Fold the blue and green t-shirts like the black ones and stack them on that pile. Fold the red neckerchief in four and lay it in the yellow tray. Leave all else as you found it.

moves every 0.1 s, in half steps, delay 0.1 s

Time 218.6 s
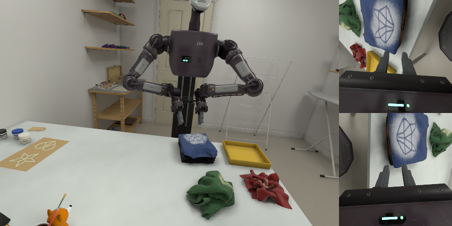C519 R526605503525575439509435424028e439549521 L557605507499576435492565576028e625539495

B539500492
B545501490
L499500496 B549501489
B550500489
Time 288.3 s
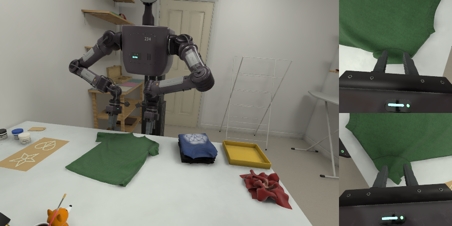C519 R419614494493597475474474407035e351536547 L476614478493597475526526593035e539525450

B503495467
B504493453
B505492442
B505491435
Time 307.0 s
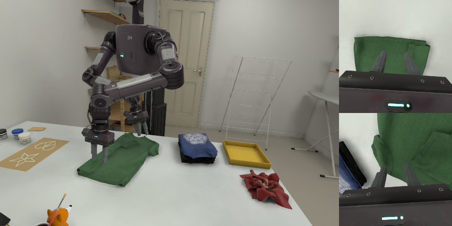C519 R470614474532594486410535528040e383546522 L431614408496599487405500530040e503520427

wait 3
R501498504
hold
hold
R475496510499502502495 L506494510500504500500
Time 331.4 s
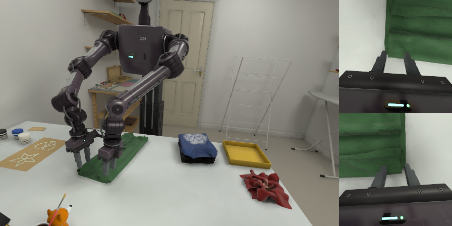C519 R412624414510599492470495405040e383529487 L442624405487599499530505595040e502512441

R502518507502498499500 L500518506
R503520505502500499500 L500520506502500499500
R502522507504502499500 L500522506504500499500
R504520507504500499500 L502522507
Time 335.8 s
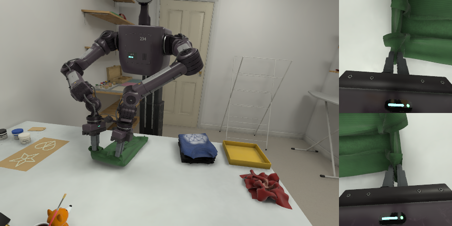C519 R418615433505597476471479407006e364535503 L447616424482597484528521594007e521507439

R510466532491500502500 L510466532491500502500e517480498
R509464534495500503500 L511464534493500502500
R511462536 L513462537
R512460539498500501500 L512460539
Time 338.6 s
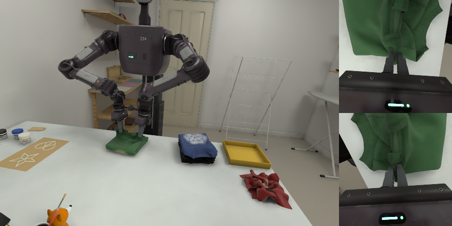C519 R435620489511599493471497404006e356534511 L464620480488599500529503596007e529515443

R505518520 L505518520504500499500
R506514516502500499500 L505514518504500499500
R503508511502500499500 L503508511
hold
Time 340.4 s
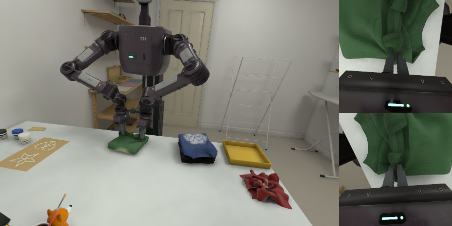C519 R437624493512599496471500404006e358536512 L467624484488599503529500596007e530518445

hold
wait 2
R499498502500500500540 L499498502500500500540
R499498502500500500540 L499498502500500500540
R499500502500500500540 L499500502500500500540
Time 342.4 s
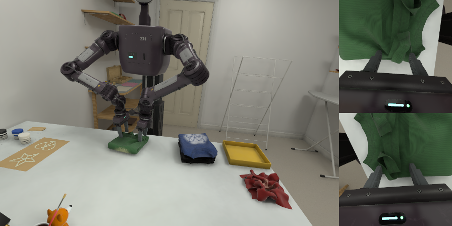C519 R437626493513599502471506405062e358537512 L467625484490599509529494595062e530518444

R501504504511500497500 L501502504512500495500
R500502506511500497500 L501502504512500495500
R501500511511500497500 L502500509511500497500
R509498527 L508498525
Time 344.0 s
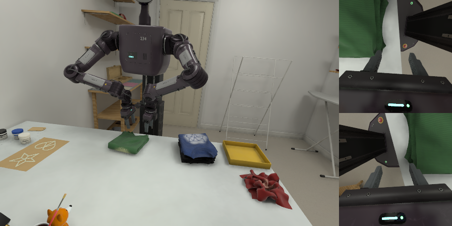C519 R444619516516598513471517406062e359541517 L473619507493598520529483594062e529522446

R495470488502500499500e494476469 L495470488
R495476482502500499500e493468465 L495476482502500499500
R492478477e495464464 L492478477
R493482473502500501500e495464465 L492482475502500501500
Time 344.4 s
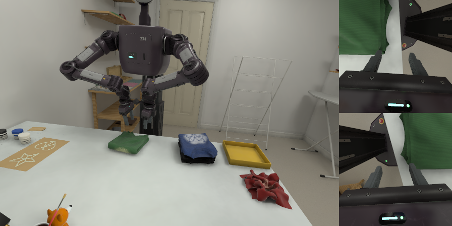C519 R442612512517597514471519406062e357533509 L472612503494597522529481594062e529517444

R493486473502500499500e497470474 L491486473502500501500
R493488473502500499500e496470476 L493490473502500499500
R492490477e498472477 L494492478
R495494486e500482485 L495494488
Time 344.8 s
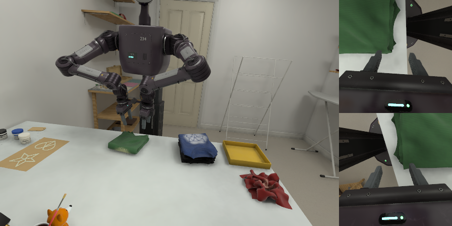C519 R440609506518597516471520406062e357527503 L470609497494597523529479594062e531513443

hold
R501500502500500500500
hold
hold
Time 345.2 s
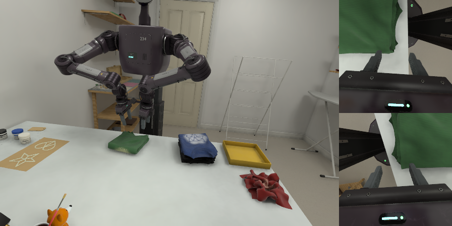C519 R440609505518597516471521406062e357526503 L470609496494597523529479594062e531513443

hold
R494498486502500499488 L494500484502500501488
R490498468504500499500 L490500468504500499500
R485500455506500500500 L487498455505500497500
R485500450507500498500 L485498450507500498500e496480493
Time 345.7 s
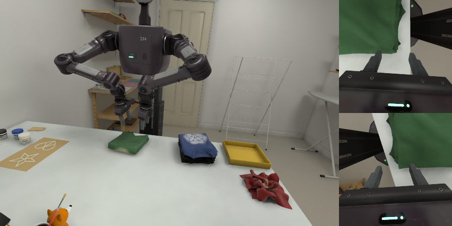C519 R439609501518597518472523407053e356525502 L468609492495597526529477593061e531511442

R482498443507500498500 L482500443509500498500e492478492
R479498438507500498500 L481500439509500498500
R480498436509500496500 L480498436507500496500
R481500435509500496495e514476471 L479498434509500496495
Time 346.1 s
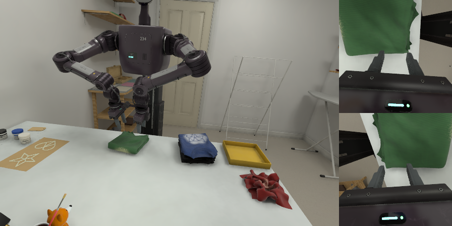C519 R435609489520595523472528408050e357522500 L465609480496595531528471592050e530508441

R479502432509500498500e521468462 L479502432509500496500
R479504432509500498500e528466458 L479504432509500498500
R482510437509500496500e531470461 L480510436509500498500
R481516441507500498500e537476462 L481516441507500498500
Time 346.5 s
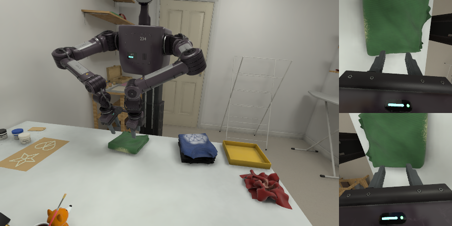C519 R430610472522592532473537411045e363515490 L459610463499592539527463589045e522506439

R482520445507500498500e542488468 L483520448507500498500
R484520452507500498500 L485522455507500498500
R488520461504500499500 L488520461505500497500
R490516468502500499500 L490516468502500499500
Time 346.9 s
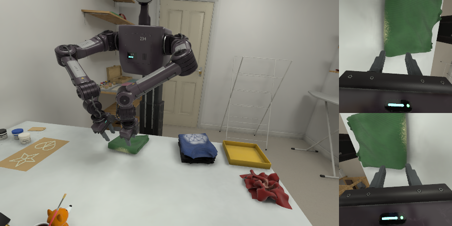C519 R427614461524590537474542413045e370513485 L456614452500590544527458587045e514508439

R494508484 L495510482
hold
hold
hold
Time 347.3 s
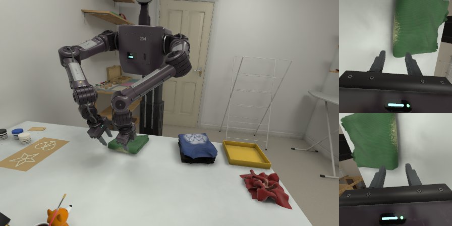C519 R425616456525589538474544414045e374514483 L454617447501589545527456586045e509509440

hold
hold
R502504507502500501500 L502504507
R504510516 L505508514502500499500
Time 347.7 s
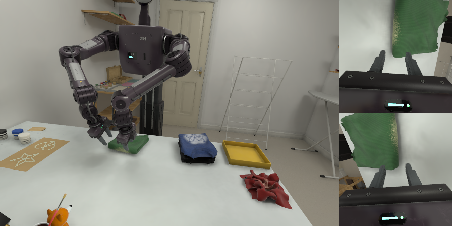C519 R425617456524589538474544414045e375515483 L454617447501589545527457586045e510510440

R507514521502500501500 L507512519
R507516521 L507516521502500499500
R507520521502500499500 L507520521
R505522520 L507522519502500499500
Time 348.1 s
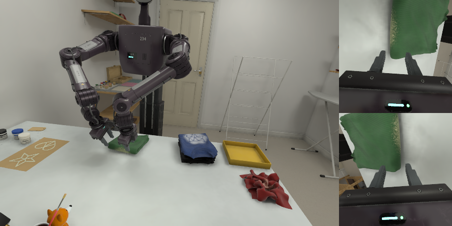C519 R427620460524589540474545415045e375517484 L456620451502588547526454585045e509512440

R504522516502500499500 L506524516
R505524514 L505524514502500501500
R503524511 L503524511
R502522509 L502524509
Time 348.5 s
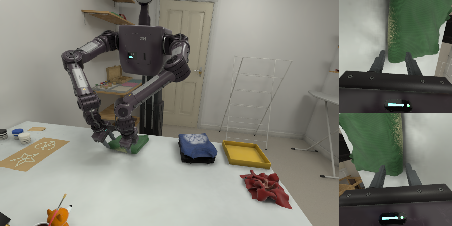C519 R427625463525588541474547416045e377520484 L457625454502588548526453584045e509515441

R500520506 L502520507
R501516504 L501516504
R501508502
hold
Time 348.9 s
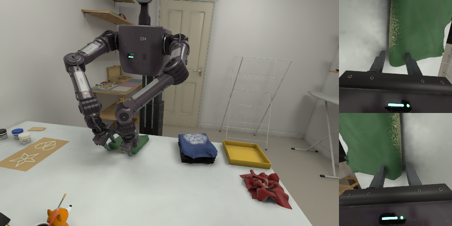C519 R428630464525588541474547416044e379523485 L457630455502588548526453584044e507518443

L501502502
hold
R501502504
R502502509 L502502507
R503500511 L503502511
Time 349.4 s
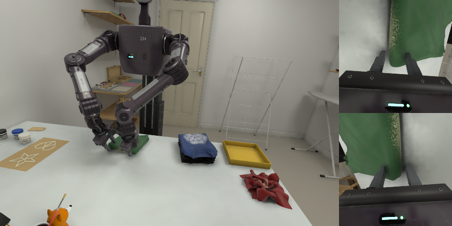C519 R428630464525588541474547415044e379523485 L457630455502588548526453584045e507518443

R504500516 L504502516
R504500518 L505500518
R504500516502500499495 L505502518502500499494
R501502511
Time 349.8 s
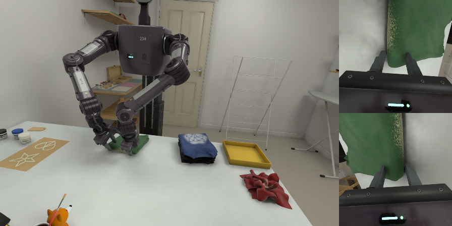C519 R428630465525588540474546415045e377523486 L457630456502588547526454585045e509518443

hold
hold
hold
hold
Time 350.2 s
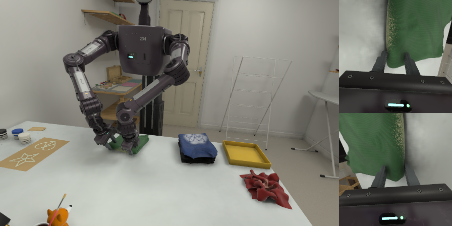C519 R428630466525588541474547416040e377523486 L458630457502588548526453584039e508519443

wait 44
R501500502500500500494 L501500504500500500495
R501502504
R501502504500500500490 L501502504500500500490
R500504506500500500490 L500504506
R501504504500500500490 L501502504500500500493
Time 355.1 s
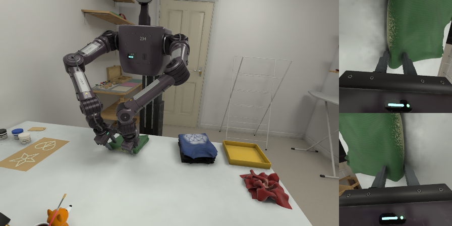C519 R428631466525588541474547416030e377524486 L458631457502588548526453584029e508519443

R501502504 L501502504
R501500504500500500495 L501502504500500500494
R499500504
R499502504500500500494 L501502504500500500494
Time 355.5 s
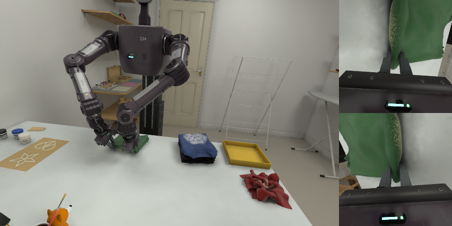C519 R429631467525588541474547416017e377524486 L458631458502588548526453584017e508519443

R501502504
R501502504 L501504502
R501502504498500499496 L501504502499500502495
R501502504498500499496
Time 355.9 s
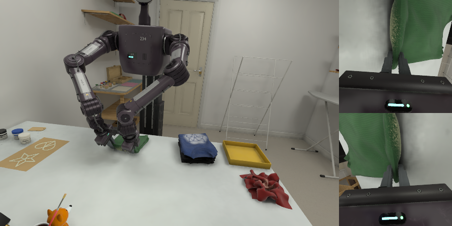C519 R429632467525588541474547416012e378524486 L458631458502587549526453584012e508520443

R499504502 L501504502498500499500
R499504502500500500495 L499504502498500499495
R499504504500500500495 L499504502498500499495
R499504504499500502495
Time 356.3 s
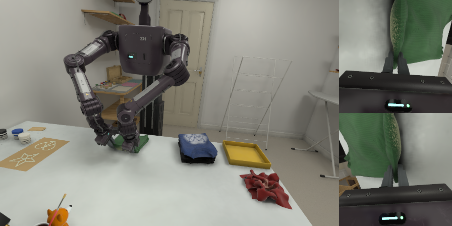C519 R429631467526587541474547416010e377524486 L458631459502587549526452584009e508520443

hold
hold
L500504500
hold
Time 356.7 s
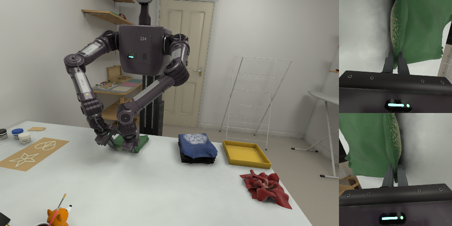C519 R429631468525587542474548416008e377524486 L458631459502587549526452584009e508520443

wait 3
R499496502496500501500 L500494500496500501500
R499484502493500502500 L499482502493500502500
R499476502493500502500 L501476502493500504500e520476489
R501468502493500502500 L503472505493500502500e519476491
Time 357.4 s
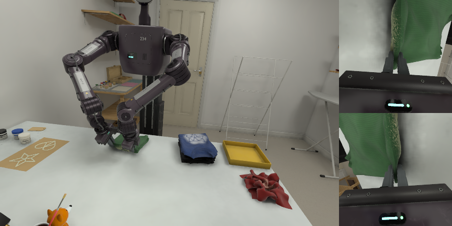C519 R429630468524588540474546415007e375523487 L458630458502588547526455585008e510518443

R502466507491500502500 L503466505493500502500
R502464507491500502500e474476503 L502464507493500502500
R502462507489500503500e474474503 L502464507489500503500
R502462509486500505500 L504464509487502503500
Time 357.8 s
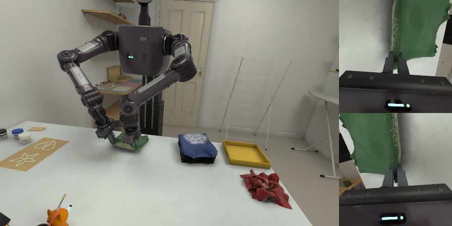C519 R429623468523591534473540412007e369519488 L458623459500591542527460588008e516513441

R505460514484500504500 L503462511486502505500
R504458518484500506500 L504460516484500506500
R503458519482500505500 L505458518482500505500
R506456516482500505500 L505458518482500505500
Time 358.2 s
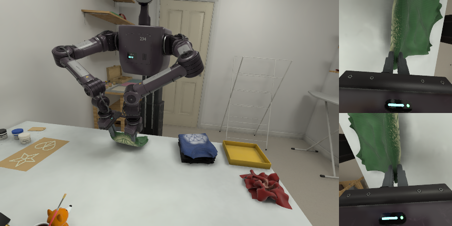C519 R430614471520595524472528408007e361514491 L459614461497595531528471591008e524508440

R503454511482500505500 L505456514482500505500
R500452506479500507500 L504452507482500505500
R500448500479500507500 L499450502480500505500e513468497
R501444498479498507500 L498448499480500505500
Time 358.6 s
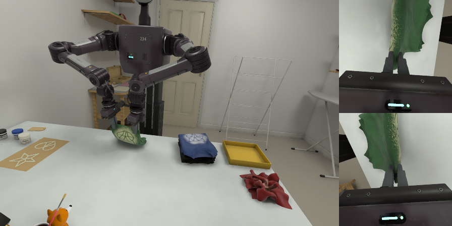C519 R430602473515599507471511405007e355508494 L460603464492598516529487595008e531501440

R499442496479500507500 L499446496479500507500
R499440496478500506500 L499442496479500507500
R499442496478500506500e498454491 L499442496478502506500
R497442495478500506500e508436486 L499444496478500506500
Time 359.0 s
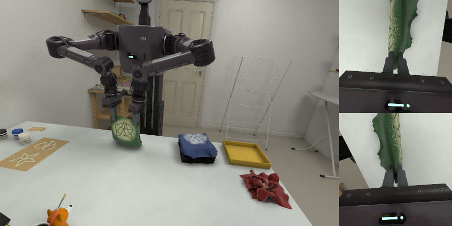C519 R430591472511599493471496404007e354503494 L459592463487599502529501596008e533496440

R498446493481500507500e512430480 L499446498480500505500
R499450489484500506500e514436485 L498450493482500505500
R495452482486500505500e508450494 L495452486484500504500
R493452471486500505500e507452498 L494452478487500503500
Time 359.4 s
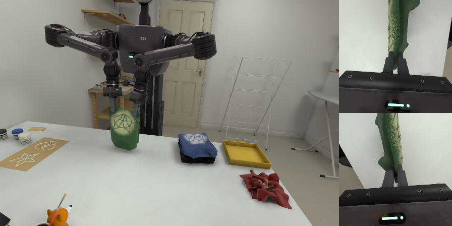C519 R430579470506597478471481406007e356489490 L459580461483598487529517594008e534490440

R492454461488500505500e506446500 L492454469487500503500
R492458454488500505500e506454502 L494458463487500503500
R492460452489500503500e503468505 L493460457488500505500
R492464452489500503500 L494462455488500505500
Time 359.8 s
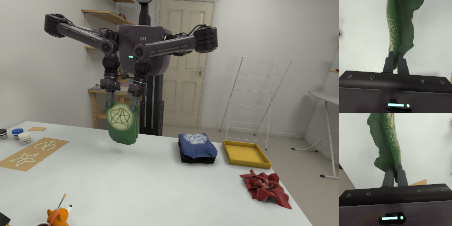C519 R428569461503595469472471408007e358478490 L457570454481596478528527592008e534484440

R492468452487500503500 L494466455489500503500
R494472455489500503500 L493470457489500503500
R495476457491496502500 L494474461489498501500
R498480462494492500500 L497476464491494502500e503484503
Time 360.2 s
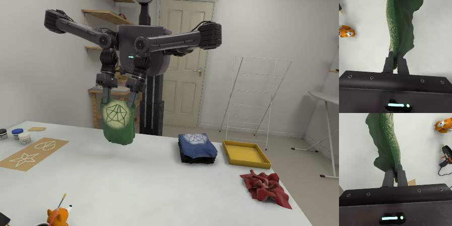C519 R426562450501592462473464411007e358474491 L456563444478593470527535590008e539480442

R499482465496492501500 L499478466494492500500e499472504
R501482465496492501500 L501482467496492501500e498468506
R503486466496492501500 L503484468496492499500e499478504
R503488466496494499500 L505486466496492499500
